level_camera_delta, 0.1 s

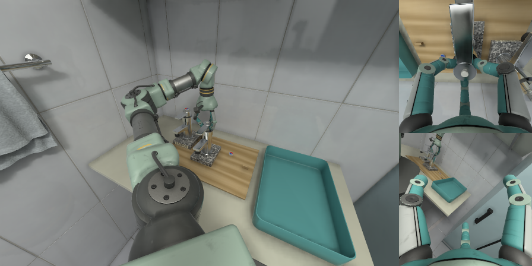R 363 173 -276, 3 7 100, 100 -7 -3, 142, tips 0 -82 147, 71 41 147, -71 41 147. L 40 374 598, 5 100 -2, -100 5 -2, 34, tips 0 23 145, 20 -14 144, -23 -16 144. Base. Head 72 35. Camera 578, 0 58 82, 100 -1 0

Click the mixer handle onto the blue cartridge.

R501500503500500500500 L500505500498500501485t500466480i462524470m540525469 B500500500
